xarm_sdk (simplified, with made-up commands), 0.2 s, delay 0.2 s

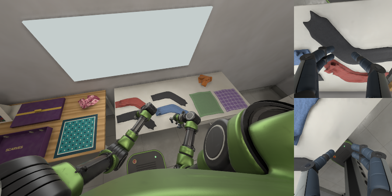R 341 -313 886, 0 -1 -100, -70 -72 1, 42, tips 0 -30 145, 12 29 146, -12 29 147. L 446 -31 886, 10 -2 -99, 13 99 -1, 42, tips 0 30 145, 12 -29 146, -12 -29 147. Base. Head -11 57. Camera 102 -15 1750, 53 -10 -84, -19 -98 0
right.set_servo_cartesian([340.8, -312.5, 885.9, 179.5, -0.1, -44.2])
right.set_gripper_position(281)
right.move_thumb(0.0, -29.8, 145.2)
right.move_index(11.5, 28.7, 146.2)
right.move_middle(-11.5, 29.4, 146.7)
left.set_servo_cartesian([446.4, -31.1, 885.6, -179.6, 6.1, 172.3])
left.set_gripper_position(280)
left.move_thumb(0.0, 29.7, 145.1)
left.move_index(11.5, -28.9, 146.5)
left.move_middle(-11.5, -29.0, 146.6)
base.move(0.0, 0.0, 0.0)
head.move(-10.8, 57.0)

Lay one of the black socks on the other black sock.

right.set_servo_cartesian([373.1, -210.2, 874.8, 180.0, -0.4, -42.7])
right.move_thumb(0.0, -30.2, 145.2)
right.move_index(11.5, 28.8, 146.1)
right.move_middle(-11.5, 29.9, 146.7)
left.set_servo_cartesian([481.6, 69.7, 875.1, -179.8, 8.3, 172.7])
left.set_gripper_position(279)
left.move_thumb(0.0, 29.8, 145.1)
left.move_index(11.5, -29.0, 146.4)
left.move_middle(-11.5, -28.6, 146.5)
